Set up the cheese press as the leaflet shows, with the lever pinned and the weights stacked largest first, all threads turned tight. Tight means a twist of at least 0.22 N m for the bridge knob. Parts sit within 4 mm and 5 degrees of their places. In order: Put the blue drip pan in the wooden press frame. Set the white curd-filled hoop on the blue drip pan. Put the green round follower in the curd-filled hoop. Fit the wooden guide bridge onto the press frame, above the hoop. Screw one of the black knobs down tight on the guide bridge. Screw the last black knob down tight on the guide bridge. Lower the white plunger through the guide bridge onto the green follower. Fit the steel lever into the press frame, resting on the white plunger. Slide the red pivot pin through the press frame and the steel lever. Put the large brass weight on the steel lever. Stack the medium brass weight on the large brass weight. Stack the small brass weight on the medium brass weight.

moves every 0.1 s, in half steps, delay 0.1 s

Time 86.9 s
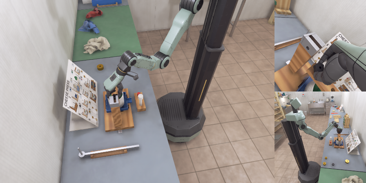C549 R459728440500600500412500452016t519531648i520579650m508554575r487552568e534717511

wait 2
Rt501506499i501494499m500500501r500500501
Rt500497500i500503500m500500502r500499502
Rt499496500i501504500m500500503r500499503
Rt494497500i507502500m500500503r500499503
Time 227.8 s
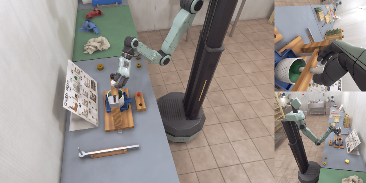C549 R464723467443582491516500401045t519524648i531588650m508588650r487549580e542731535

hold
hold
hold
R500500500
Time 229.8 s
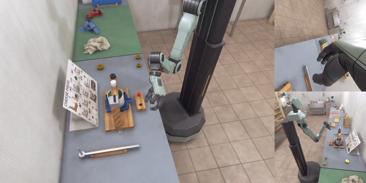C549 R519723418453582467557500418045t519524648i531588650m508588650r487549580e560732511

B500500568
B500500569
B500500569
B500500569
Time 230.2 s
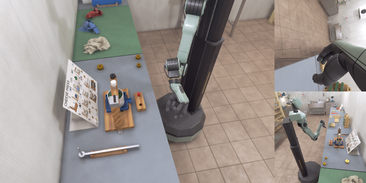C549 R551723404461582458573500432045t519524648i531588650m508588650r487549580e571732503

B500500568
B500500567
B500500566
B500500564
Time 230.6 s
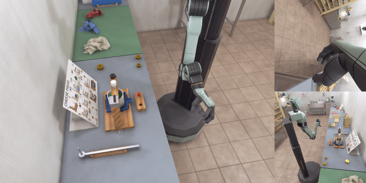C549 R585723397470582451586500448045t519524648i531588650m508588650r487549580e584732498

B500500560
B500500557
B500500554
B500500551
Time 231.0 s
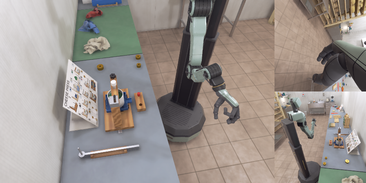C549 R618723397481582446594500467045t519524648i531588650m508588650r487549580e595732496

B500500546
B500500541
B500500537
B500500532
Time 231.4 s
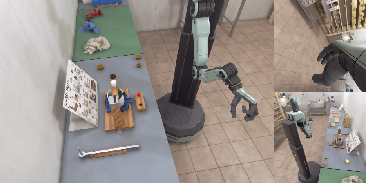C549 R638723400487582444598500478045t519524648i531588650m508588650r487549580e604732496

B500500527
R497500500 B500500521
B500500515
R497500500 B500500510
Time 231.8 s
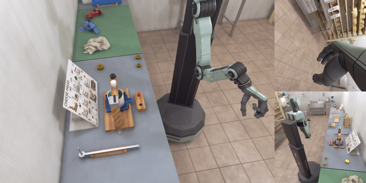C549 R650723403491582443599500486045t519524648i531588650m508588650r487549580e608732496

hold
B505500501
B514500499
R499500496502502499500 B525500499
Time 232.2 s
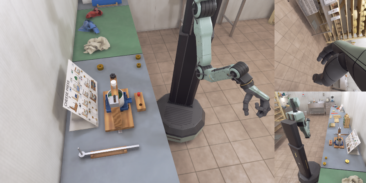C549 R651722403492582443599500487045t519524648i531588650m508588650r487549580e608732494

B535500499
B543500500
B550500500
B555500500
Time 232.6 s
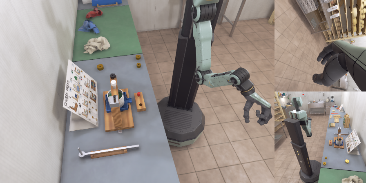C549 R647723386492582444599500486045t519524648i531588650m508588650r487549580e603732476

B557500500
R499502498 B557500500
B556500500
B553500500
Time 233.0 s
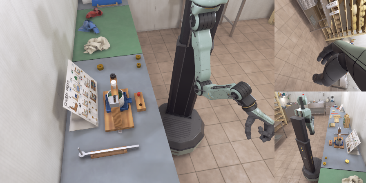C549 R639723359492582444599500486045t519524648i531588650m508588650r487549580e596732452

B547500500
B539500500
B530500500
B521500500
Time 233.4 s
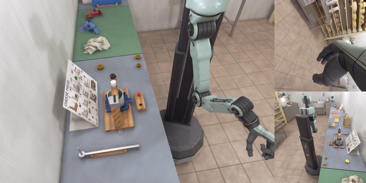C549 R634723343492582444599500486045t519524648i531588650m508588650r487549580e591732435

B510500500
B502500494
B499500481
B500500467
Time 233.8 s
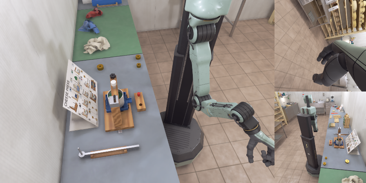C549 R631723339491582444599500485045t519524648i531588650m508588650r487549580e589732432

R496500498 B500500458
B500500457
B500500463
B500500477
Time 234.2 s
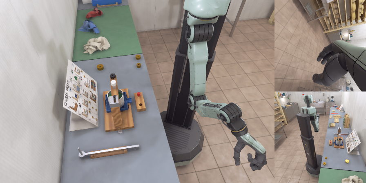C549 R609723334484582445596500472045t519524648i531588650m508588650r487549580e581732432

hold
R503500500
hold
hold
